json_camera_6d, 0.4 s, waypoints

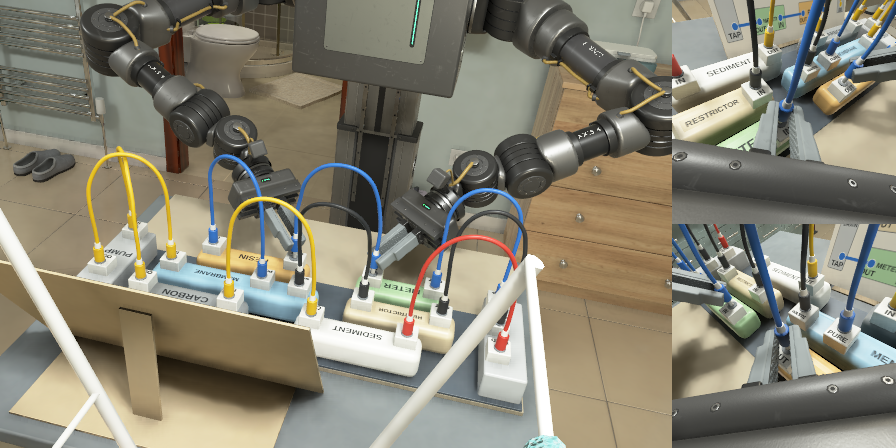R -70 26 971, 50 80 -34, -79 27 -55, 13. L 69 53 954, -77 61 -18, -54 -48 69, 13. Base. Camera 648, 9 -85 -53
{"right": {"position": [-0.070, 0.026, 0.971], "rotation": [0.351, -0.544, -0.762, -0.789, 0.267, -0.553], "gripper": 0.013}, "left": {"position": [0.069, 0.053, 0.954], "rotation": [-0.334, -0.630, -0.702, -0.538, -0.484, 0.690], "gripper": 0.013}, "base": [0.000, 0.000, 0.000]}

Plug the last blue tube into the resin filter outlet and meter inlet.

{"right": {"position": [-0.070, 0.031, 0.975], "rotation": [0.353, -0.538, -0.766, -0.788, 0.271, -0.553], "gripper": 0.000}, "left": {"position": [0.069, 0.059, 0.958], "rotation": [-0.338, -0.626, -0.703, -0.537, -0.485, 0.690], "gripper": 0.000}, "base": [0.000, 0.000, 0.000]}
